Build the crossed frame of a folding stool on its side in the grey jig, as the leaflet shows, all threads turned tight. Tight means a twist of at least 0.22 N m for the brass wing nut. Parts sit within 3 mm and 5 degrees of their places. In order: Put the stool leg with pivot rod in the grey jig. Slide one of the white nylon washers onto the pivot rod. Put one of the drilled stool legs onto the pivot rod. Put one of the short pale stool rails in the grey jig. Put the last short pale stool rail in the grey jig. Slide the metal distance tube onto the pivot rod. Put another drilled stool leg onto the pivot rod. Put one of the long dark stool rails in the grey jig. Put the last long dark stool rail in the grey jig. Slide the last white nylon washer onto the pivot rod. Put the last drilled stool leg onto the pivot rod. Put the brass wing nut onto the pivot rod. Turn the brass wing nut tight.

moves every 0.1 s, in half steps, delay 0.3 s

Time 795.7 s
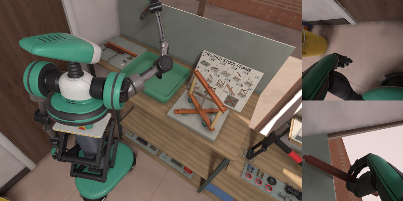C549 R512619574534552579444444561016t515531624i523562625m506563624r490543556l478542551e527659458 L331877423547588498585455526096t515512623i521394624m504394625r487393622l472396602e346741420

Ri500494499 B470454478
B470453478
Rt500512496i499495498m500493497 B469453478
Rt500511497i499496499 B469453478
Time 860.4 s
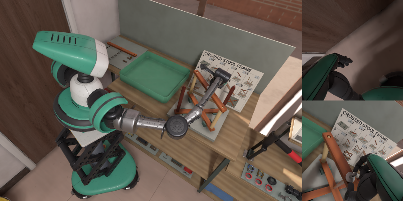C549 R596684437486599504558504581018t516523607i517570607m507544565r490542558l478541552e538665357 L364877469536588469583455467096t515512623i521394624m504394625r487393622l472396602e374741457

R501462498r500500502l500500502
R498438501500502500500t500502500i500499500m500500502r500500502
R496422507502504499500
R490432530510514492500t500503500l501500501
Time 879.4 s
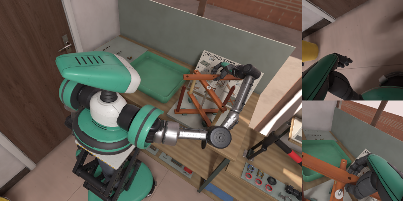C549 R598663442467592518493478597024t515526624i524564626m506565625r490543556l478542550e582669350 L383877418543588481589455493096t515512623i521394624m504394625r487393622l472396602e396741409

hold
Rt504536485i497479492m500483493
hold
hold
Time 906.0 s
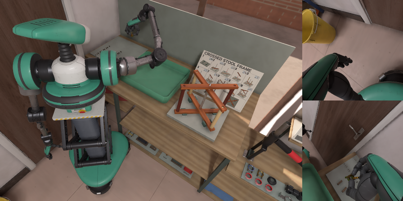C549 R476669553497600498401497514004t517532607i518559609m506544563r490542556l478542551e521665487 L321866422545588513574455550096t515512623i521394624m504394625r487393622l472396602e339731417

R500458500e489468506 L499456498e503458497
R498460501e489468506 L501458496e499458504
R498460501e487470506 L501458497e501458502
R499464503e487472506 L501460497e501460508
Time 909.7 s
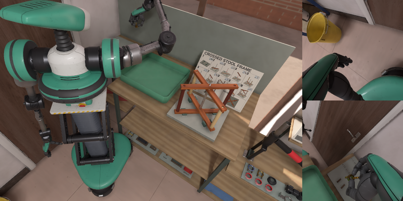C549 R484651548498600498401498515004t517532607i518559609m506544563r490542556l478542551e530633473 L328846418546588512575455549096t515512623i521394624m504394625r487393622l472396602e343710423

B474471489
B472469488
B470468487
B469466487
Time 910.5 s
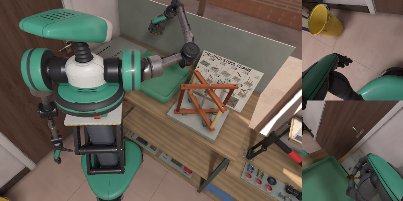C549 R519651523498600498402498522004t517532607i518559609m506544563r490542556l478542551e559633446 L354846403546588508578455544096t515512623i521394624m504394625r487393622l472396602e369710408

B465462486
B465462485
B465462485
B465462486
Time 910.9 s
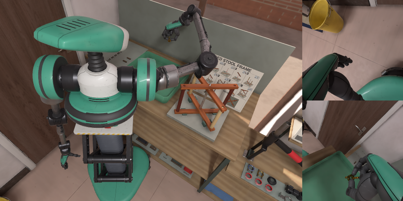C549 R540651505497600498403498526004t517532607i518559609m506544563r490542556l478542551e577633427 L371846393546588507580455541096t515512623i521394624m504394625r487393622l472396602e386710397

B466463486
B467464486
B468465487
B469466487
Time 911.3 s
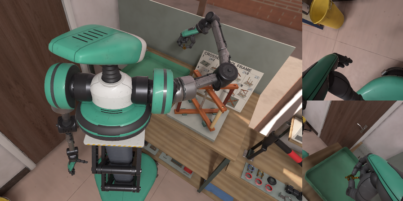C549 R559651489497600498404498529004t517532607i518559609m506544563r490542556l478542551e595633407 L385846383547588505581455538096t515512623i521394624m504394625r487393622l472396602e402710385

B470468488
B472469489
B474471489
B476474490
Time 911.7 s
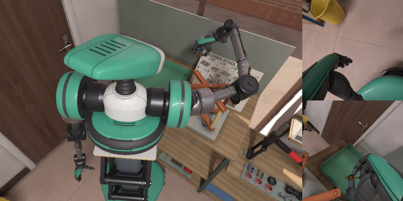C549 R580651468497600498406498534004t517532607i518559609m506544563r490542556l478542551e610633388 L402846370547588503583455534096t515512623i521394624m504394625r487393622l472396602e417710373

B478477491
B481479492
B483481493
B485484494
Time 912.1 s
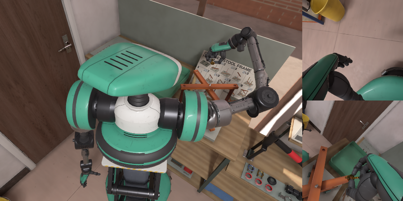C549 R594651454497600499407498536004t517532607i518559609m506544563r490542556l478542551e623633371 L413846362547588501584455532096t515512623i521394624m504394625r487393622l472396602e429710363

B488486495
B491489496
B493493497
B496496498
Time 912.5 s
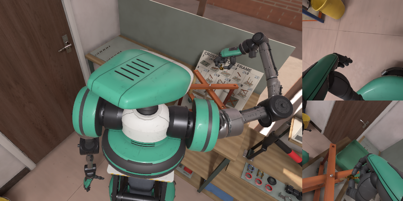C549 R605651442497600499408498539004t517532607i518559609m506544563r490542556l478542551e630633360 L421846354547588500584455530096t515512623i521394624m504394625r487393622l472396602e436710356

hold
hold
hold
hold
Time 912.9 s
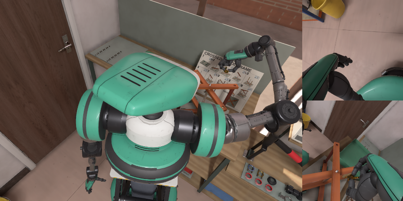C549 R609651438497600499408498540004t517532607i518559609m506544563r490542556l478542551e634633356 L424846352547588500585455529096t515512623i521394624m504394625r487393622l472396602e440710354

hold
R501500497502492499500
R501500497501482497500 L500500500
R498502497501474497500
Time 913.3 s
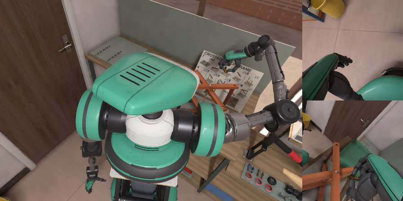C549 R608651438497600498408498540004t517532607i518559609m506544563r490542556l478542551e634633356 L424846352547588500585455529096t515512623i521394624m504394625r487393622l472396602e440710354

R494504499501470497500
R485510503499466498500
R476516507498462501500
R467522513498462501500
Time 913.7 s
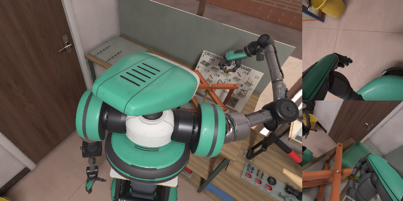C549 R608651438498600499404499529004t517532607i518559609m506544563r490542556l478542551e633633358 L424846352547588500585455529096t515512623i521394624m504394625r487393622l472396602e440710354

R463524516497462502500
R460526516497464502500
R458526517497464502500
R460526516495464503500e474500547
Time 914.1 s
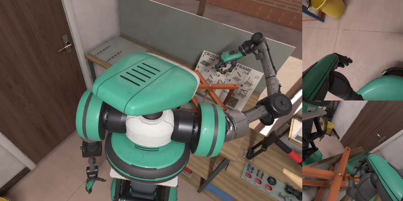C549 R604654439499600498400499502004t517532607i518559609m506544563r490542556l478542551e630633366 L424846352547588500585455529096t515512623i521394624m504394625r487393622l472396602e440710354

R463530516495466506500
R472536512493472507500
R483544507490480510500
R496544501488490511500
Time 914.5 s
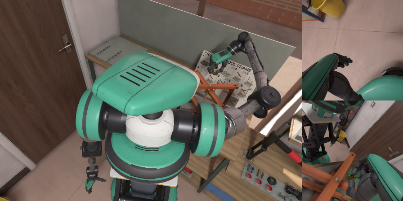C549 R595660442497600494403496475004t517532607i518559609m506544563r490542556l478542551e625634376 L424846352547588500585455529096t515512623i521394624m504394625r487393622l472396602e440710354

R503536498490496510500
R503520498495500506500
hold
hold
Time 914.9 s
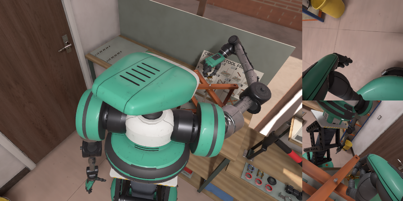C549 R591667444492599487409488462004t517532607i518559609m506544563r490542556l478542551e621638383 L424846352547588500585455529096t515512623i521394624m504394625r487393622l472396602e440710354

hold
hold
R502500499
R505500497499500498500
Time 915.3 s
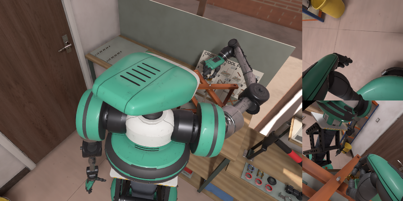C549 R591671443489598484409483462004t517532607i518559609m506544563r490542556l478542551e620639383 L424846352547588500585455529096t515512623i521394624m504394625r487393622l472396602e440710354

R505502494498500497500
R507502493498500497500
R507502493498500497500
R509502492497500495500
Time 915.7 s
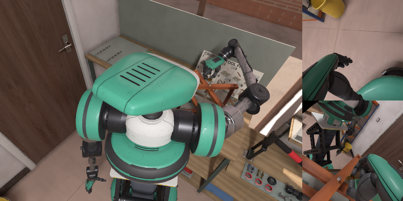C549 R592671443489598483409484462004t517532607i518559609m506544563r490542556l478542551e621639383 L424846352547588500585455529096t515512623i521394624m504394625r487393622l472396602e440710354

R510502493497500495500
R508502494498500497500
R507502493498500497500
R507502493497500495500
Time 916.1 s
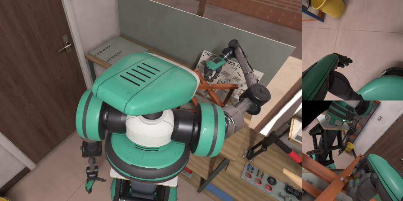C549 R594672441492598481409486462004t517532607i518559609m506544563r490542556l478542551e621639382 L424846352547588500585455529096t515512623i521394624m504394625r487393622l472396602e440710354

R507502493497500495500
R505502494
R501506494
R498508494
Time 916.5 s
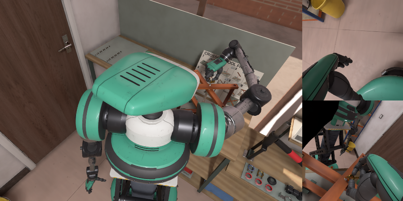C549 R596672440495598479408488462004t517532607i518559609m506544563r490542556l478542551e622639381 L424846352547588500585455529096t515512623i521394624m504394625r487393622l472396602e440710354

R497508495
R497506495
hold
R498502497
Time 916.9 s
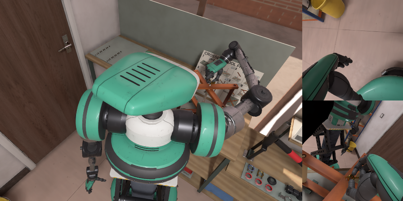C549 R596674438496598479408488462004t517532607i518559609m506544563r490542556l478542551e622639380 L424846352547588500585455529096t515512623i521394624m504394625r487393622l472396602e440710354

hold
R497500499501500497500
R496500501505500494500
R497500499509500492500
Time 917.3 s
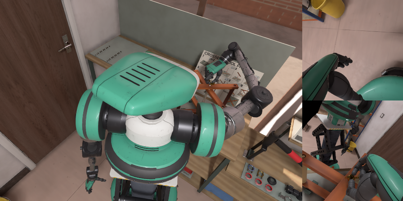C549 R595675438496598479408488462004t517532607i518559609m506544563r490542556l478542551e623640380 L424846352547588500585455529096t515512623i521394624m504394625r487393622l472396602e440710354

R499500498512500489500
R499502498515500487500
R501502497517500486500e514488478
R501502497515500487500
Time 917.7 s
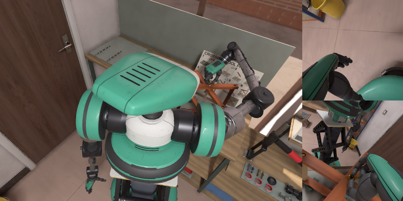C549 R595675438500598482408493462004t517532607i518559609m506544563r490542556l478542551e624640379 L424846352547588500585455529096t515512623i521394624m504394625r487393622l472396602e440710354

R499504498512500489500
R500506500509500492500
hold
R500500500500500500500
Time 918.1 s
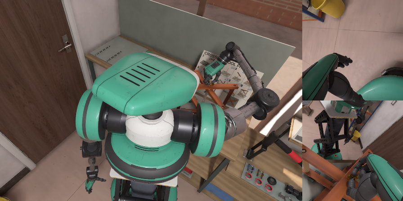C549 R595675438511599495408508462004t517532607i518559609m506544563r490542556l478542551e626638374 L424846352547588500585455529096t515512623i521394624m504394625r487393622l472396602e440710354

R501500502495500503500
hold
hold
R502500499
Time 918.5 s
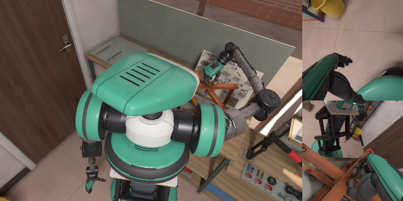C549 R595676438513599497408511462004t517532607i518559609m506544563r490542556l478542551e627638373 L424846352547588500585455529096t515512623i521394624m504394625r487393622l472396602e440710354

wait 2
R503500501500502500500
R503500501498514501500
R503500501498528501500
R504500502499546503500
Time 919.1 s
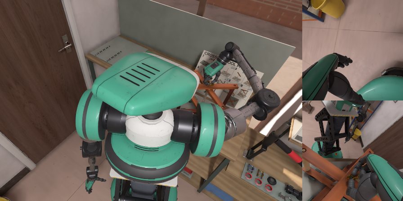C549 R595676438512599495408509462004t517532607i518559609m506544563r490542556l478542551e627638374 L424846352547588500585455529096t515512623i521394624m504394625r487393622l472396602e440710354

R504500502501560502500
R506500501500572500500
R507500503498582501500
R508500502498590501500
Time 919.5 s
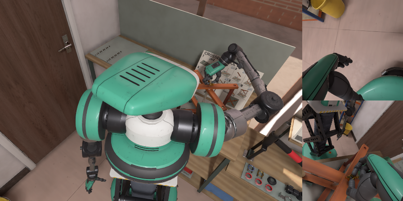C549 R595676438510599493402509480004t517532607i518559609m506544563r490542556l478542551e629638370 L424846352547588500585455529096t515512623i521394624m504394625r487393622l472396602e440710354

R508500502500592500500
R510500500501594502500
R509500499501596502500
R509500499500596500500
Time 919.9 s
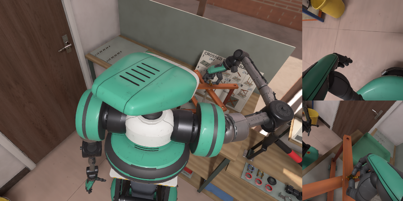C549 R595676438505599487408510537004t517532607i518559609m506544563r490542556l478542551e633638358 L424846352547588500585455529096t515512623i521394624m504394625r487393622l472396602e440710354

R509500499500594500500
R508500497498594501500
R508500497498596501500
R506500498500596500500
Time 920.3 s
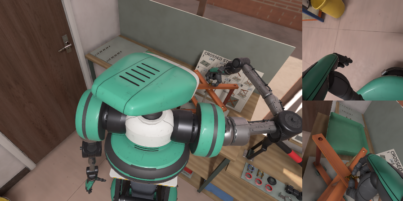C549 R596676438496599487460510591004t517532607i518559609m506544563r490542556l478542551e636638345 L424846352547588500585455529096t515512623i521394624m504394625r487393622l472396602e440710354

R505500497500594500500e499494520
R503500498500592500500
R503500498498590501500
R501502497498586501500
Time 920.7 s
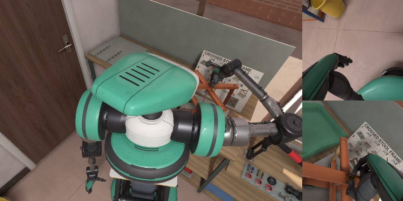C549 R596676437489599492520510598004t518532607i518559609m506544563r490542556l478542551e636637342 L424846352547588500585455529096t515512623i521394624m504394625r487393622l472396602e440710354

R501502497497580499500
R501502497497570499500
R501502497497560499500
R502502499498546501500
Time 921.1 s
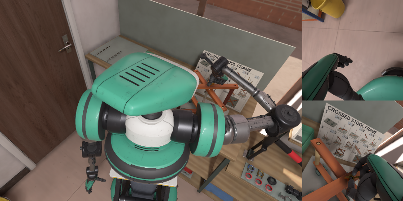C549 R596676437487599502580510559004t518532607i518559609m506544563r490542556l478542551e635637352 L424846352547588500585455529096t515512623i521394624m504394625r487393622l472396602e440710354

R500502500498534501500e490494528
R502502499498518501500
R503502501498506501500
hold
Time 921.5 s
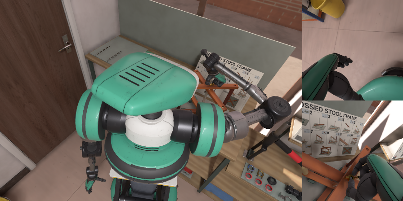C549 R596675437489599507597509523004t518532607i518558609m506544563r490542556l478542551e632637362 L424847352547588500585455529096t515512623i521394624m504394625r487393622l472396602e440710354

hold
R503500501500500500500
hold
hold
hold
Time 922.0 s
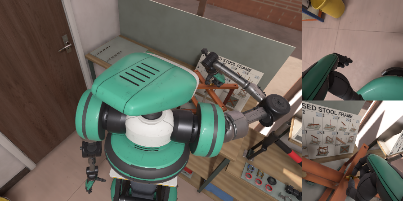C549 R596675437489599507598509518004t517532607i518558609m506544563r490542556l478542551e631636364 L424846352547588500585455529096t515512623i521394624m504394625r487393622l472396602e440710354

Rt501509495i502491494m500501500r500501499
Rt500504498i501496498m500501500r500501500
Rt500499500i500501500m500499500r500499500
Rm500499500r500499500
Rt500498500i499503500
Rt500498499i499503500
Rt500495501i499505500m500500501r500500501l500500501
Rt499492499i499509499m500499505r500500503l500499501
Rt499494499i499507499m500500506r500499503l501498505
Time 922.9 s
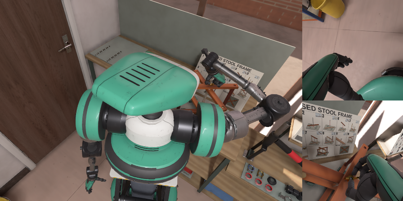C549 R597675437490599508598509518007t517530608i518560609m506544563r490542556l478542551e631636364 L424846352547588500585455529096t515512623i521394624m504394625r487393622l472396602e440710354

Rt500499499m500501507r500499506l500499503
Rm500500506l501499505
R500486500498498501500m500500505l500499504
R503468501498496501500r500500502l501499504
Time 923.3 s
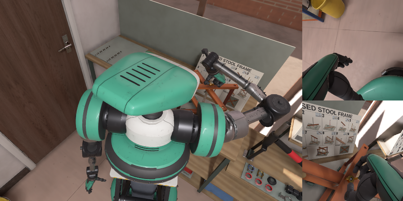C549 R597675437489599507598509518016t517524607i517567608m506543566r490542558l478541552e631636364 L424846352547588500585455529096t515512623i521394624m504394625r487393622l472396602e440710354

R501464502499488498500r500500502
R499472503498478497500m500500501r500500502
R499478503496468498500r500500502
R499480503496460498500
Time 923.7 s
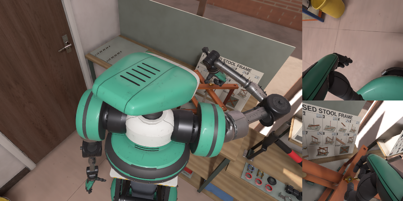C549 R597672437489599507598510519017t517525607i517569608m506544573r490541563l478539558e631635364 L424846352547588500585455529096t515512623i521394624m504394625r487393622l472396602e440710354

R498480501496456498500
R497480502495458496500
R497482502495462496500
R497484502496466498500
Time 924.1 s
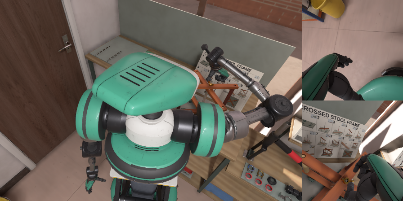C549 R597667437490599501591509540017t517525607i517569608m506544574r490541566l479539559e632634362 L424846352547588500585455529096t515512623i521394624m504394625r487393622l472396602e440710354

R498486501497474499500
R500490500499480498500
R500494500500488500500
R500498500500496500500
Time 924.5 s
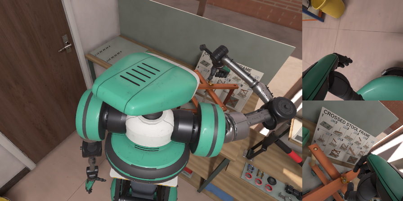C549 R596664437492600495578509562017t517525607i517569608m506544574r490541566l479539559e633634359 L424846352547588500585455529096t515512623i521394624m504394625r487393622l472396602e440710354

hold
hold
hold
Rt500499502i499502504
